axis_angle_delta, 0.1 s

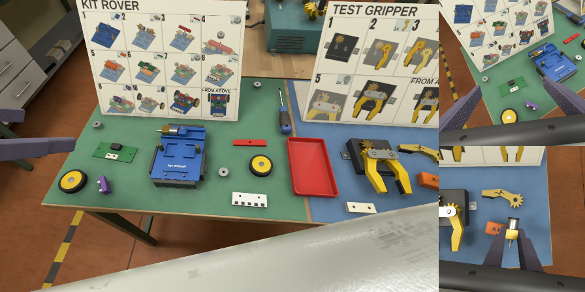R 218 -602 94, 25 -13 -96, -44 -90 1, 23. L 421 250 193, 52 -43 -74, -64 -77 0, 128. Base. Head -11 56. Camera 139 -14 471, 55 -11 -83, -20 -98 0

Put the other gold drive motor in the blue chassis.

right position: 2.7 6.0 0.6; rotation: 0.05 -0.01 1.00 10.7; gripper: 0.0
left position: 0.0 0.0 0.0
base: 0.0 0.0 0.0
